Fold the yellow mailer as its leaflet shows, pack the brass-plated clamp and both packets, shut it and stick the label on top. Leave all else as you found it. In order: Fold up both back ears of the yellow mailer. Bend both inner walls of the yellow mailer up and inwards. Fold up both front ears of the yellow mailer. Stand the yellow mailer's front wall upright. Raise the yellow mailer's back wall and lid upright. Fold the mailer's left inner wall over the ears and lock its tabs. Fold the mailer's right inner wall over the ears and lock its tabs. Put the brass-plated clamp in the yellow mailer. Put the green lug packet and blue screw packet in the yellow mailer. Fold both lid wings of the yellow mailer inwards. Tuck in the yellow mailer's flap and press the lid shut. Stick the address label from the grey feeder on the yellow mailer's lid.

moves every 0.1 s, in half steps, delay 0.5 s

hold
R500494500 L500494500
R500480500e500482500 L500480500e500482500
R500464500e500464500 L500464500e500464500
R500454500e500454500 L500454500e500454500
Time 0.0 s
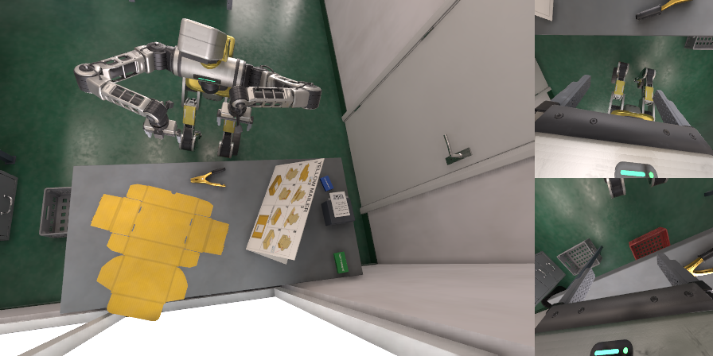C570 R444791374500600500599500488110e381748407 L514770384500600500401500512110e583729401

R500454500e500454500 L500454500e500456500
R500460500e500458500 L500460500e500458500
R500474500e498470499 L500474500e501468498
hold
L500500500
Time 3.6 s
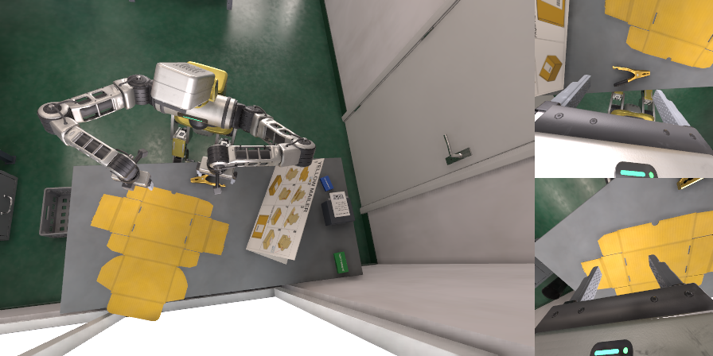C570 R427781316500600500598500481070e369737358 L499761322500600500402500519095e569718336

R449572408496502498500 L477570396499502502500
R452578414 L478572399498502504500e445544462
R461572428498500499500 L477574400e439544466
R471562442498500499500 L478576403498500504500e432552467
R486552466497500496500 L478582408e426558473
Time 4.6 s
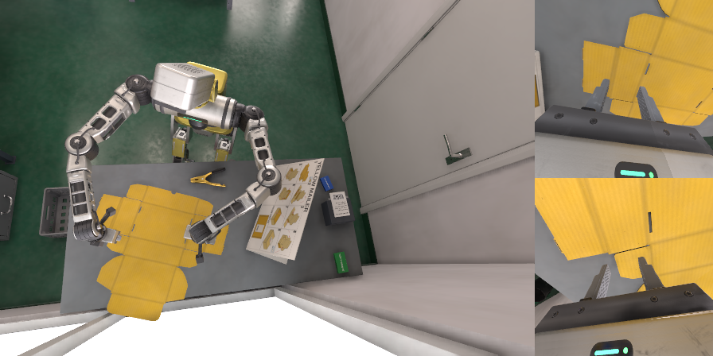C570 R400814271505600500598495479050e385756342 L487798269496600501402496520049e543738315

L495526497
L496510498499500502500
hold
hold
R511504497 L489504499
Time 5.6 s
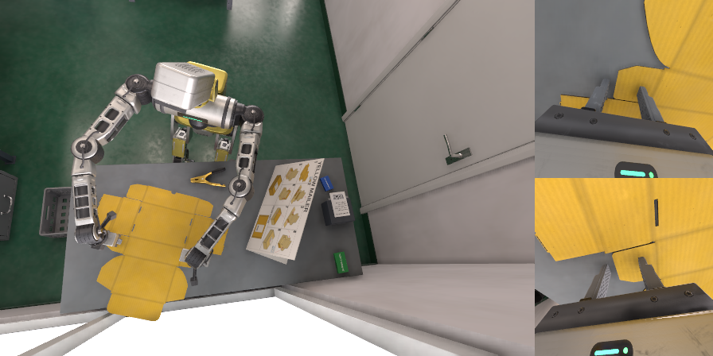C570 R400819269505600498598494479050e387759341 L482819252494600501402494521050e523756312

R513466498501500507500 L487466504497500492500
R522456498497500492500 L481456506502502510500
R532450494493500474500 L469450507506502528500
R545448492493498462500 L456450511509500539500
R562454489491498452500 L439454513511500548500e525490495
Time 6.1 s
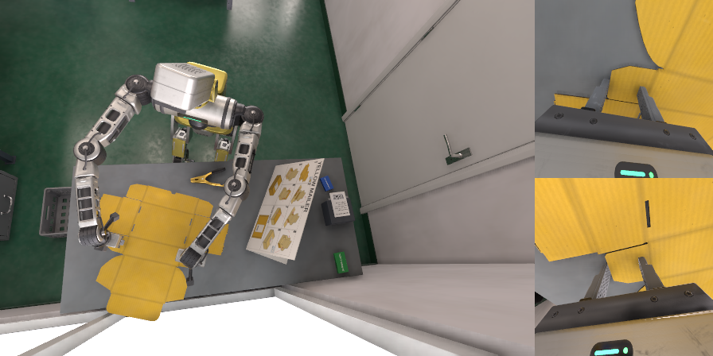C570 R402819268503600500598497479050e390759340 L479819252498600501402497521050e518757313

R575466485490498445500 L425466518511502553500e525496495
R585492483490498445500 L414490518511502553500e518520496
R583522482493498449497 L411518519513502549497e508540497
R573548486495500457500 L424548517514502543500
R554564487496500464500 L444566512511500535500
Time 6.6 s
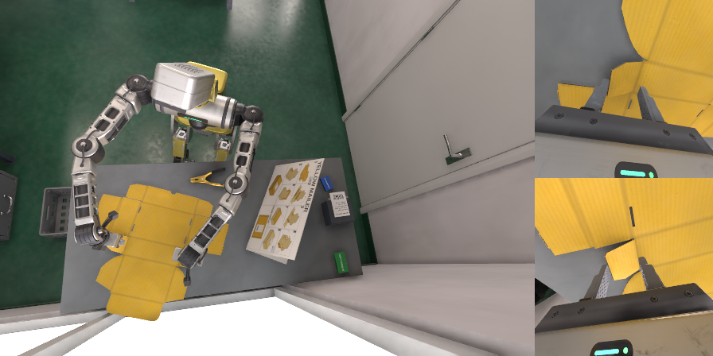C570 R406807268512599497597488479051e389755340 L475807253488599502403488520051e519752313

R535542493494500472500 L465544507506500528500
R516540499497500485500 L487538504502500517500
hold
R498500499500500504500 L503500499498500495500
R486476502503500520500 L513476496495500479500
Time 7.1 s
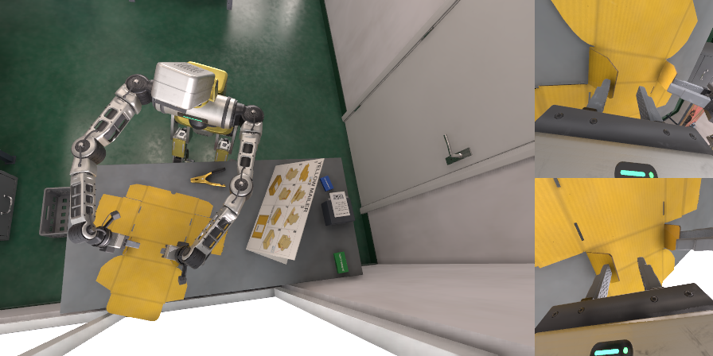C570 R425805264552585489583447482047e387762341 L456805257449585511417447518047e522757312

R470458505507500535500 L528458494493500465500
R456460511510500546500e512434490 L545460492490500454500
R444476512512500551503 L557476489489500447503
R440496512511500548500 L562496485491500452500
R445508514508500540500 L556508491493500462500
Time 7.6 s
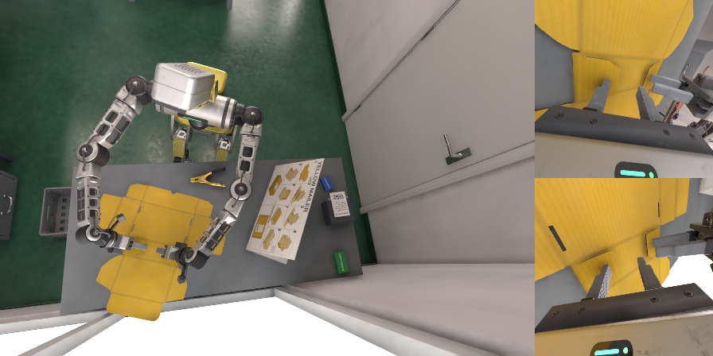C570 R430812263561578487576437484047e388768342 L451812258439578513424437516047e522764313

R462510530505500525500 L545510512495500475500
R481506546 L536504535498500487500
R490504554500500504500 L530504547498500495500e581474497
R490504558502500505530 L531504548500500496530e574474505
R468508571503500506500 L558510553499500493500e588474509
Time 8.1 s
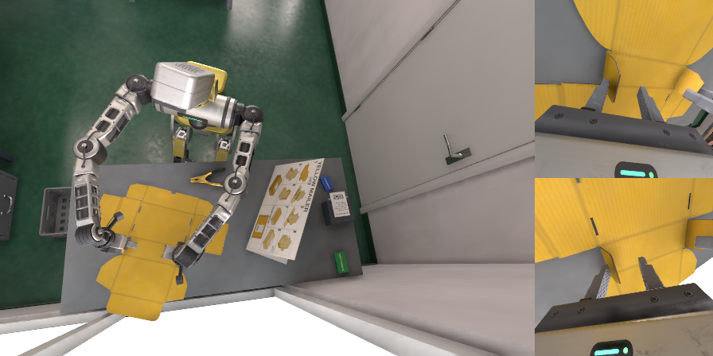C570 R418805265527596494594473480050e391755339 L463805256473596506406472520050e516752313

R440514586503500508500 L589514555497500492500
R413518585502500510500 L614518546500500491500
R400522575503500508500 L620522529500500491500
R412534551503500506500e454504557 L601534514500502491500e571504523
R438542533 L571540507
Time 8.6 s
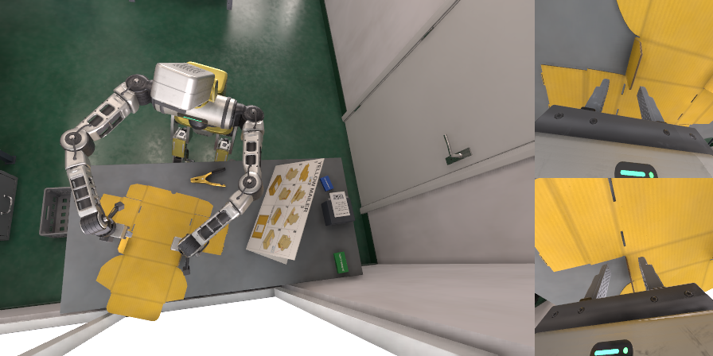C570 R412807277514599497597486479061e379753346 L474807263486599503403486521055e532746313

R468528515501500503500 L535530502
R488512505 L513512500501500498500
hold
hold
R504512500 L493512501
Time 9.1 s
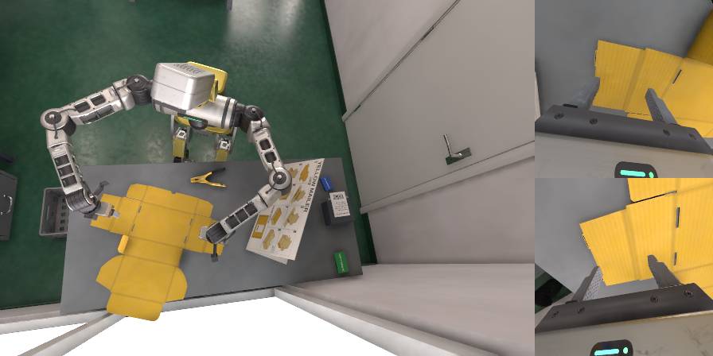C570 R390813297506600498598494479080e360755366 L502813273494600501402494521080e560745319

R509522500502500501500 L488522501
R512520499 L486520502
R513508498 L486510502498500499500
R514502498 L485502503
R513500498499500502500 L485500503501500498500
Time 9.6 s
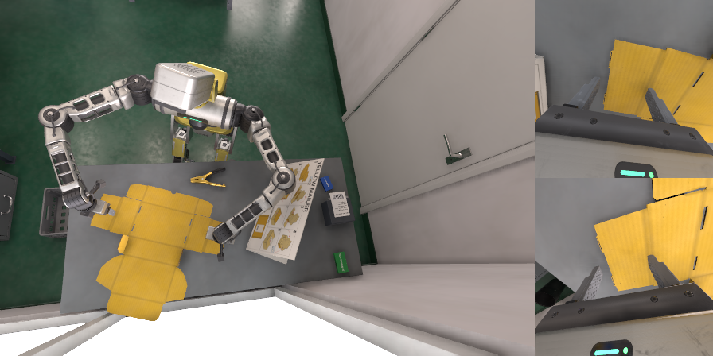C570 R387816298505600499598495479080e359755367 L505816273495600501402495521080e561745319

R510492498501500507500 L490492502499500493500
R508480497502500513500 L490480502497500489500
R513462496500498504500 L486462502499502497500
R523450494498498490500 L478450504502502510500
R538442493494498472500 L467442508504500527500e518486509
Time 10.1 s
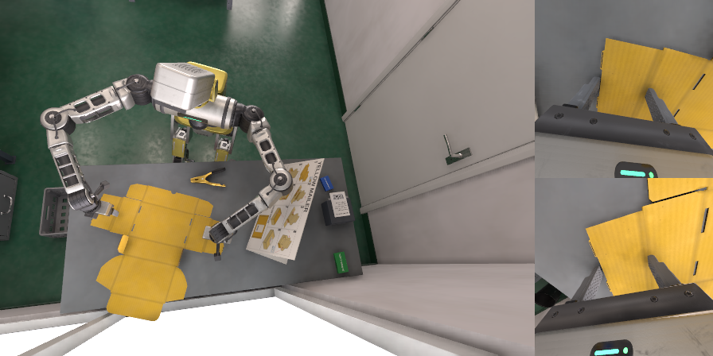C570 R390819298504600499598496479080e360756365 L502819274496600500402496521080e558747318

R548442489492500460500 L453442512508500540500e524494510
R566446487490500450500 L436446514511502548500e523508508
R578458484489498447500 L421458518513502554500e517522502
R588486483490498445500 L411484519513502554500e513534500
R586514482491498448500 L414514518514500552500e507548495
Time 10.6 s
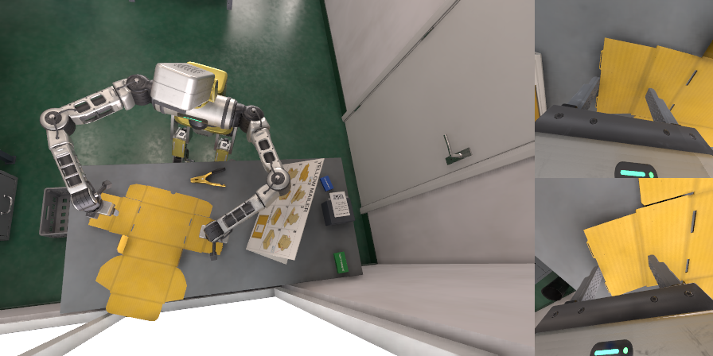C570 R392811298501600500598499479082e361753364 L500811274499600500402499521081e557742318

R575542482494500456500 L424542517512500542500
R557562487496500469500 L444564512509500530500
R538550493496500482500 L462552507
R519548498 L484548505501500507500
R504532500500500500500 L497530501500500500500
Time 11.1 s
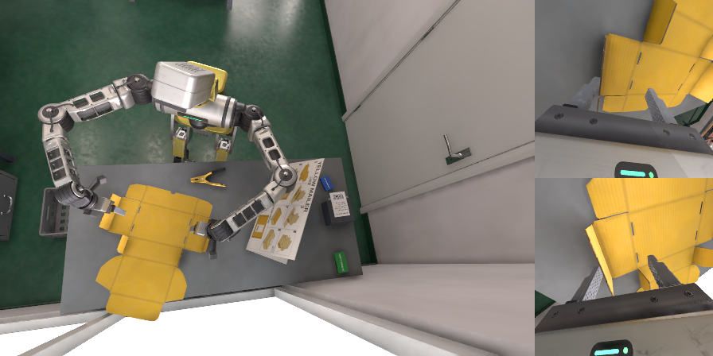C570 R406797295537592491590462481079e360754366 L486797277462592507410462520079e561744319

R493508501503500508500 L508506497498500490500
R475490505506500528500 L525490495494500472500
R457488509511500548500 L543488491491500452500
R444516512513500561500e518454473 L556516488487500439500e457442491
R443548511512500563500 L557548487486500436500
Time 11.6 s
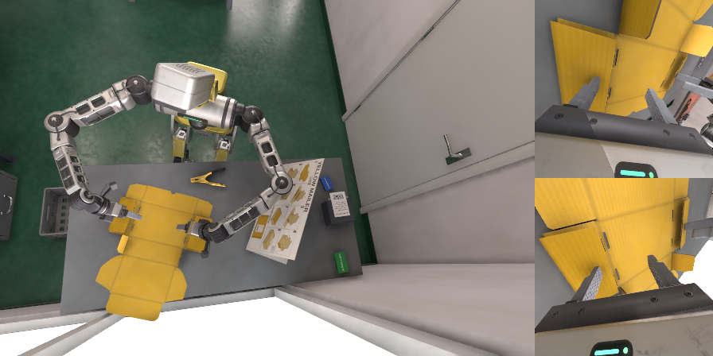C570 R419809292557581488580442483080e360763365 L473809280443581512421442518080e560756318

R461554507510500546500 L537554490490500454500
R487540502505500525500 L513542496495500475500
R504522500502500510500 L497522501
R511504497 L489504503499500497500
R511484497500500500500 L487484502
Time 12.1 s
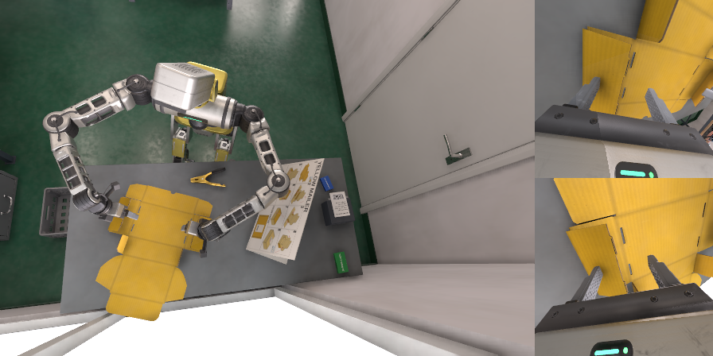C570 R412810293530595494593470480080e363757361 L480810279470595507407470521080e554747316

R515464497499500497500 L487464504
R525440495497500492500 L475440505502500510500
R538428493497500485500 L461428509503500515500e499472506
R555430490495498479500 L447430511505500521500e495472506
R560442488495498475500 L439440513504502522500e492484503
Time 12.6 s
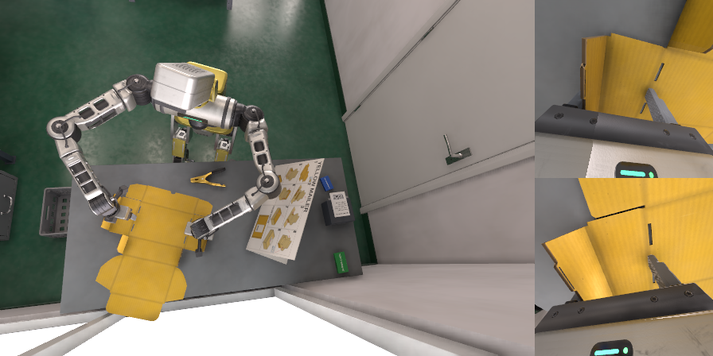C570 R407819294506600499598494479081e367756356 L484819277494600501403494521081e547746314

R546466490 L454468510504502518500
R518496496 L484496505
R477524506500500500500 L525524495500500500500
R444542516502500505500 L556542493499500493500
R437540535503500508500 L571538507498500490500
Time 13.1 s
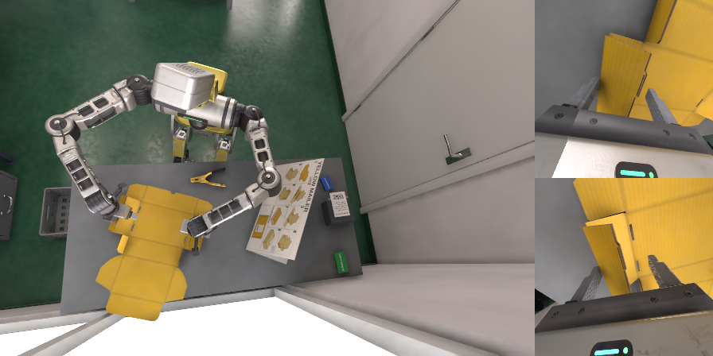C570 R413804293512599497597488478081e368751356 L479804278488599503403487520081e546740316

R449520555502500510500 L570520530497500489500
R479508584502500510500e461492554 L553506568497500492500e557480525
R510504602503500508470 L532506598499500493470
R524508605502500505500 L521510608501500494500
R525518594503500504500 L516518596500500496500
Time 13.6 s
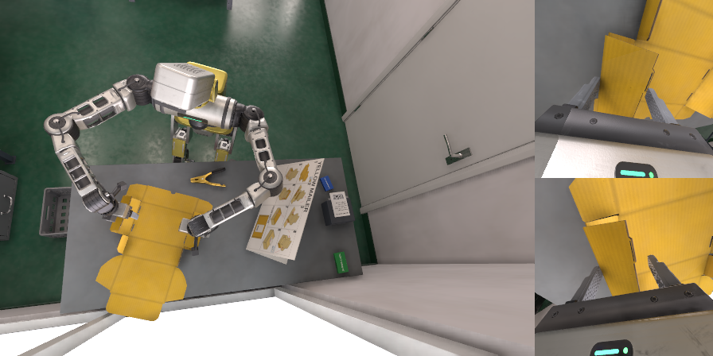C570 R412804294515599497596484479080e367752357 L480804279485599503403484521080e548741316

R518536561503500504500 L509536561500500496500
R508548529503500504500 L503548529500500496500e494508495
R503536508 L500536509
hold
hold
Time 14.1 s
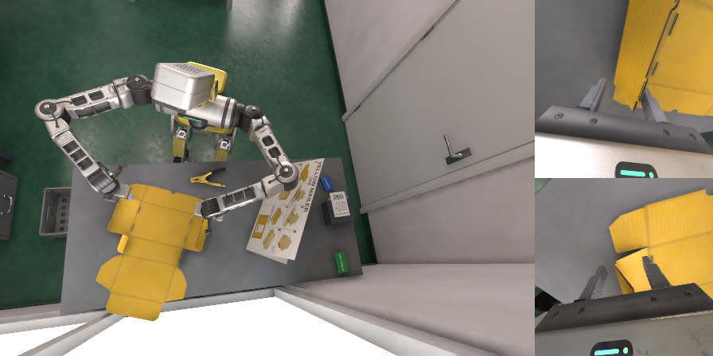C570 R408808315507600498597492479050e357751371 L492808297492600501403492521050e562738322

hold
R503514499499500497500 L493514501501500503500
R507524499 L487524502
R510522498499500497500 L487522504501500503500
R513510498 L487510504
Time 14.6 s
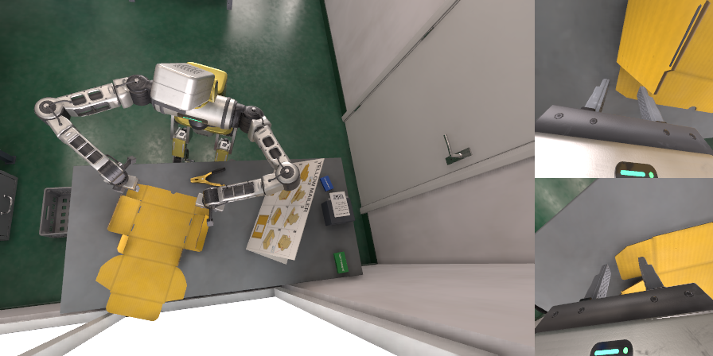C570 R411816324505600499598495479050e355754373 L494816306495600501402495521050e563739322

R515502497 L487502504
R515500497500500500500 L485500503501500498500
R508492497502500510500 L488492501498500490500
R505482498504500518500e522474466 L491480500495500484500
R513466498503500508500e516472477 L487466502497500492500
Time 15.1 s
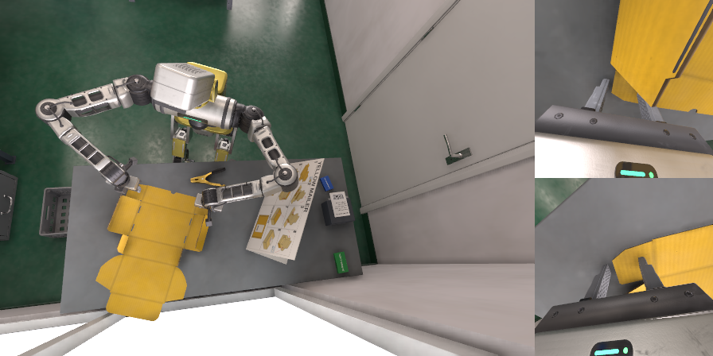C570 R412819324507600499597493479050e356756372 L492819306493600501402493521050e561741320

R520456497497500492500e498482504 L482456504502500510500
R531450493493498474500 L469450507506502528500
R545450492492498460500 L457450509508502540500
R560456488490500450500 L439456513511500548500
R571468485489500447500 L426468516511500553500
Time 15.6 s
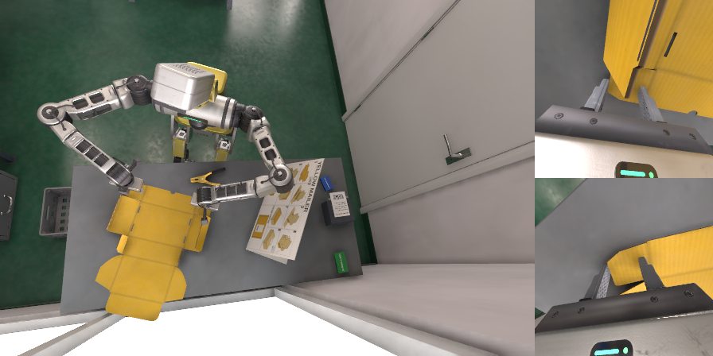C570 R414818323499600500598502478051e359754368 L490818307502600500402502521051e556738319

R581494483490498445500 L418492518513502554500e518538500
R583520482491498448497 L419520517514502552497
R573548486494500454500 L429548515513500545500
R556564488494500463500 L444564512511500535500
R535544493491500473500 L464544508504500527500
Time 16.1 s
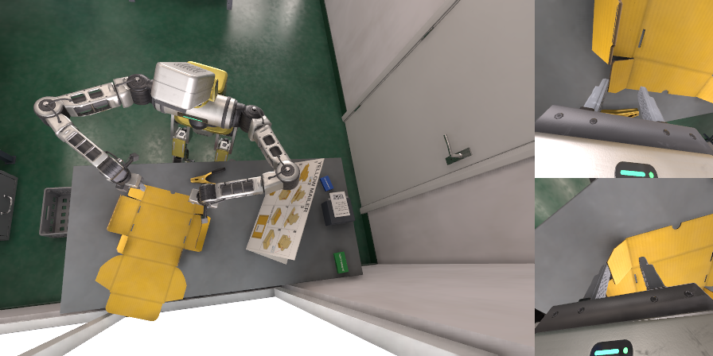C570 R421804322520598495596479479052e356751372 L483804308480598504404480520052e563738322

R514540498495500484500 L487540504501500516500
R503524499498500495500
R496500498500500504500e503490495 L504500497499500497500
R486476502505500521500e507466483 L513478496497500480500
R470458505509500534500 L526458493493500465500
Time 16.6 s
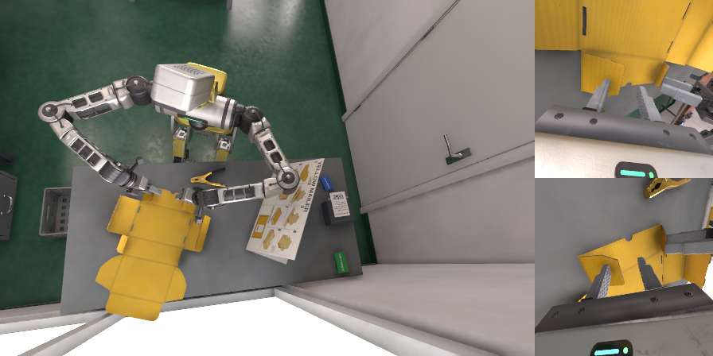C570 R439808317557581488579442482048e355761373 L464807312443581513420442517047e565750320

R456462511510500546500 L543460491490500454500
R444478512509500552503 L557476489488500449503e466430500
R440494512509500548500 L561496487489500452500
R443506511509500539500 L556508488492500460500
R465508507506500523500 L533508492496500478500
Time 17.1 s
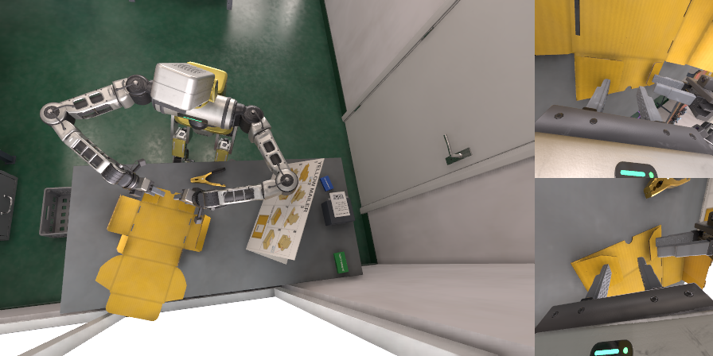C570 R440810317558581488579441483047e355762373 L464810312442581513421441517047e565752320

hold
hold
R502502501 L500502500
hold
hold
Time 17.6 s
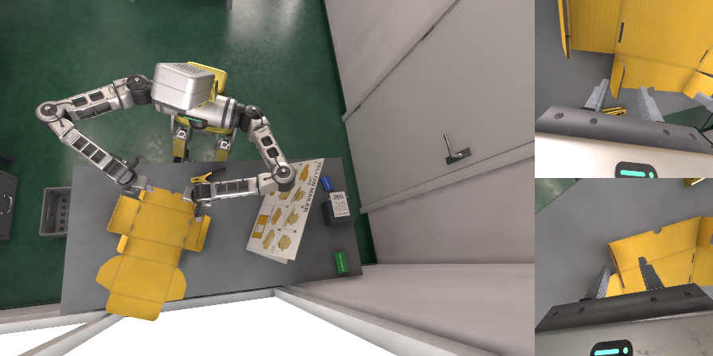C570 R426805320521598496595479479051e359752368 L477806309480598504404479521050e558737320

hold
R499470511504522509540 L490470497498502490500
R498444517509548518540e516454486 L478444491496506482519
R495454509510574516525e520454483 L454452472492520480500
R493484496510590512500 L435482451493536483500
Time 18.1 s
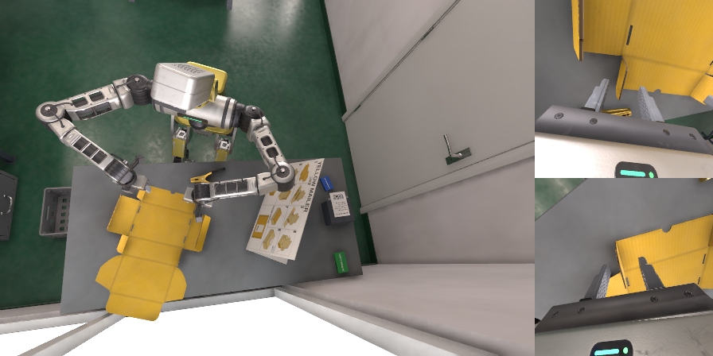C570 R425806321517599496596483479051e359751367 L479806309483598504404482521050e558736320

R493502487508600506500 L428514435496546487500
R494510486504602505500 L435536430497548492500
R494520486504602505500 L454560429497548496500e427548485
R494534486503600504500e510500489 L472576432498544499500e446554488
R496556487501588503500e508510488 L484576440498538499500e460554490
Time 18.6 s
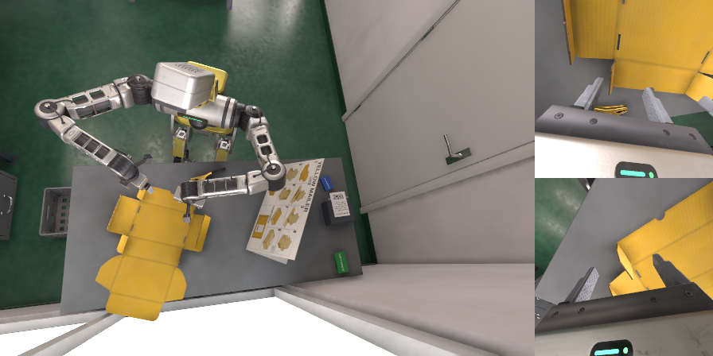C570 R424798323506600498581494442096e361744365 L472798305494600501405494531069e548731319

R498566487500570500500e505520487 L489564452499530502500e469546495
R497548485500540500500 L494554472499516502500e484536496
R497516480500514500500 L498548490
R496484473 L501534498
R492468464 L501532498500500500500
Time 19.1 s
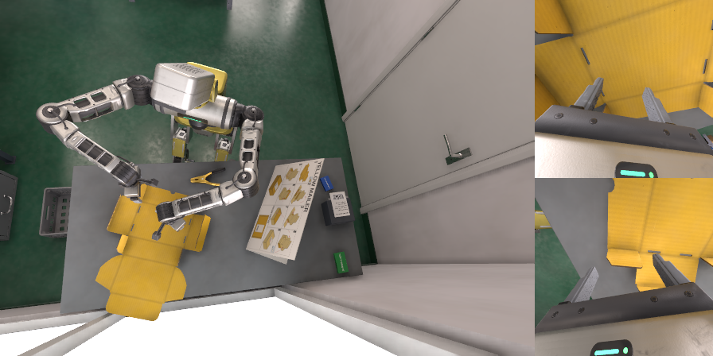C570 R423804319500600500504500400096e364743362 L459811287501600501426500567069e525741314

R489460452
R487462442
R487470434
R484478431
R484492431
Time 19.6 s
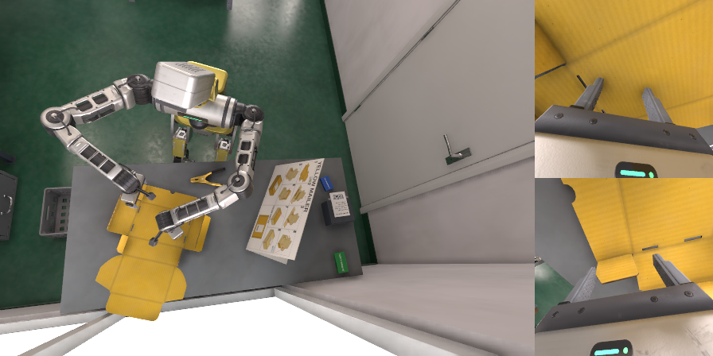C570 R422809315500600500479500402097e366746359 L458819282499600500433500574069e521749313

R485504434
R487516442
R487522451
R492522469
hold
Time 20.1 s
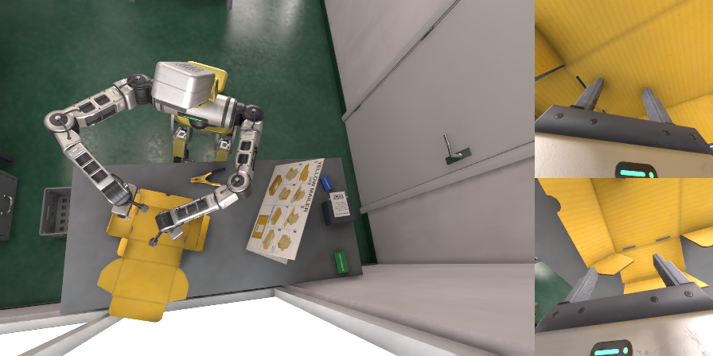C570 R419800301500600501479501402097e371743355 L457819282499600499433500574069e521749313

hold
hold
L502506501501496498500
L504476502501494498489
L510438507503510499500
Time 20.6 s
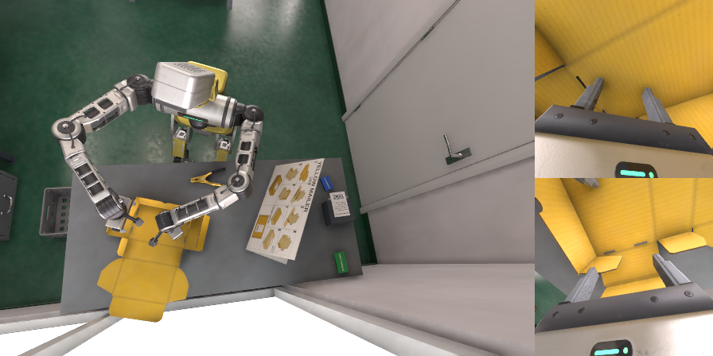C570 R417800290500600501479501402096e377744349 L457819282499600499433500574069e521749313

L517408515502530501500e527448505
L518402525504546500500e531446509
L516410533504556500500e531456509
L507440551502570501500e528468508
L499474567502580501500
L494506567502578501500
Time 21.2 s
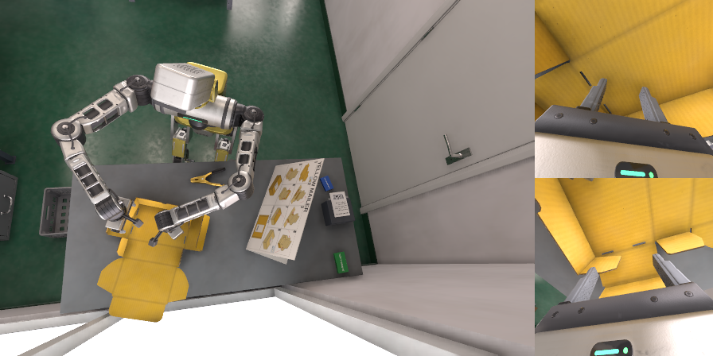C570 R416801289500600501478501402096e377745349 L458813283500600500434500575058e522746313

L493530553502566501500
L493568521500540500500
L494596495e489542490
L495598479502502501500
L497582476
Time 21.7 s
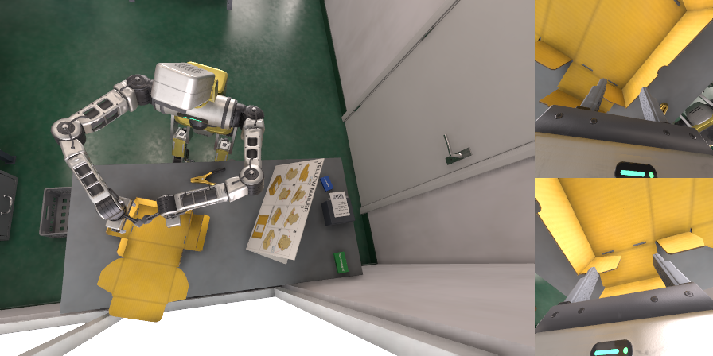C570 R416801290500600501479501402096e377744349 L461794294500600502485498599058e530736315

L498566483500500500500
R499510502 L498550490
R499494502497494501500 L499530493
R498478490498490499500 L499530493
R491474452
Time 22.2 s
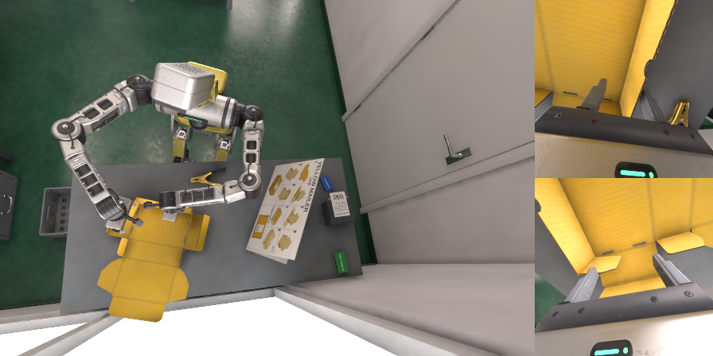C570 R416801290500600501479501402096e377744349 L460812299500600503517497599058e529745313

R486484418 L500530496
R484498409
R487504412
R486516423
R489542438
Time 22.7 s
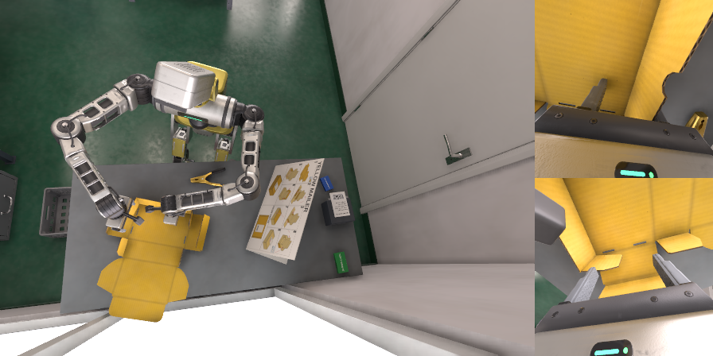C570 R416798290500600500482500402096e377744349 L460819297500600500517500599057e528749312

R492564455
R494574477
R497566494
R499542506
R503512515
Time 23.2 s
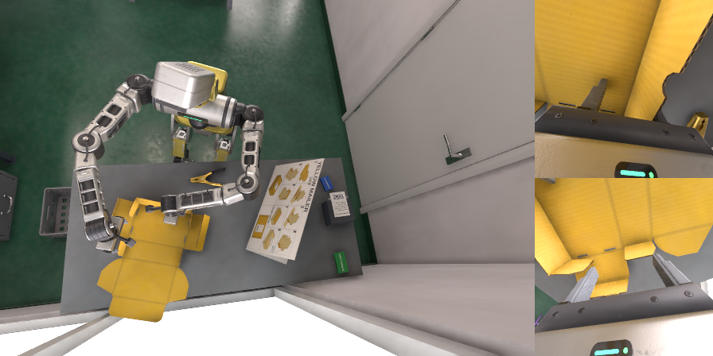C570 R413797269501600500483500401096e395746339 L460819297500600500517500599057e528749312

R503484524
R506468537
R507464547
R510470555e452468527
R511480562
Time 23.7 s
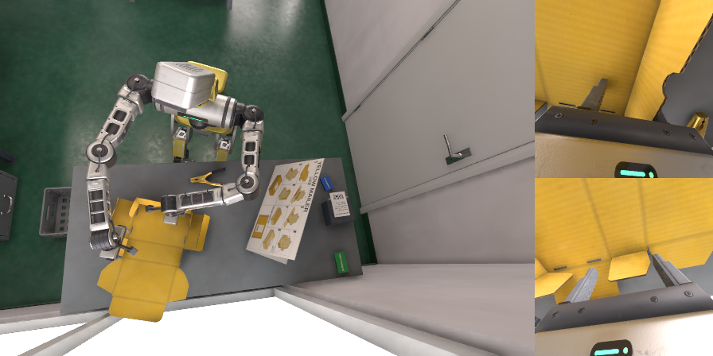C570 R412811265500600500483500401096e400754336 L460819297500600500517500599057e528749312

R511490566
R509502565
R507512556
R505522539
R502526522
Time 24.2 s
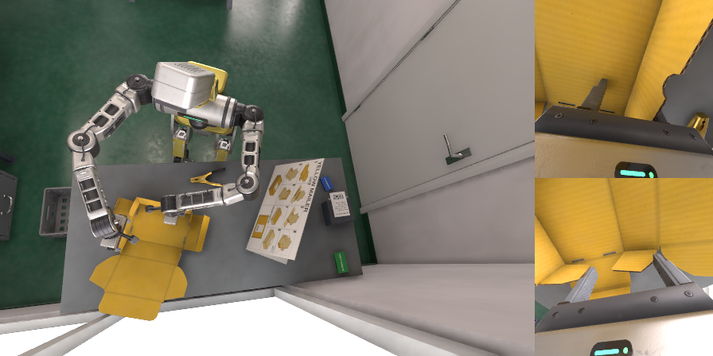C570 R414801276500600497483497402097e384745344 L459819297500600500517500599057e528749312

R505528512
R506530505507500499471
R507530504
R504526500504500500500
R504518497
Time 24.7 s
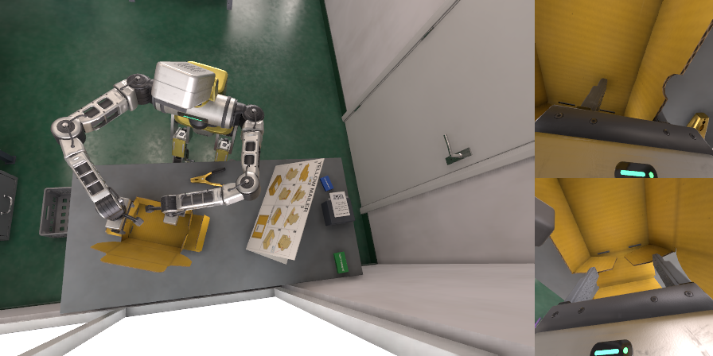C570 R416800288500600497483497402095e376744350 L460819297500600499517501599057e528749312

hold
hold
hold
hold
L501510503
